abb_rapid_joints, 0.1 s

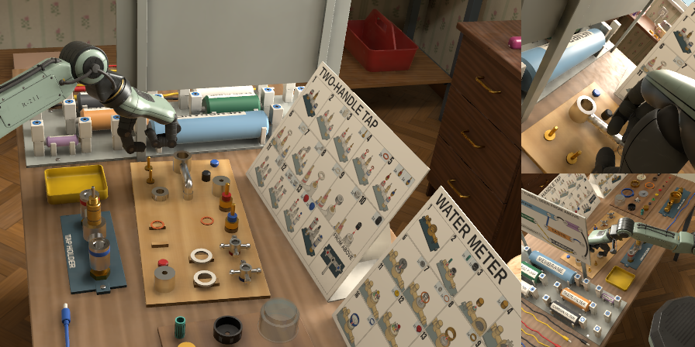R joints -39 10 97 -11 -68 17, 546 348 95, 5 2 -100, 92 38 6, 9, tips 23 36 129, 23 76 131, 8 52 90, -13 48 80. Torso joints 757. Base. Camera 620 -978 929, 10 83 -55, 99 -6 9
MoveAbsJ [-38.8,9.9,96.6,-11.5,-67.8,17.0], vmax, fine, tool0;
g_MoveTo 8.7;
Set_thumb [22.6,36.2,128.9];
Set_index [23.5,75.9,130.8];
Set_middle [8.2,52.1,89.9];
Set_ring [-13.4,48.5,79.9];
Set_torso [756.9];
Set_base [0.0,0.0,0.0];

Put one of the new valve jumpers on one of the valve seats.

MoveAbsJ [-39.9,10.2,91.4,-13.9,-63.2,21.0], vmax, fine, tool0;
Set_thumb [22.7,36.2,128.9];
Set_index [23.1,75.8,130.7];
Set_middle [8.2,52.1,90.1];
Set_ring [-13.4,48.5,80.0];
Set_base [-0.2,0.0,0.0];
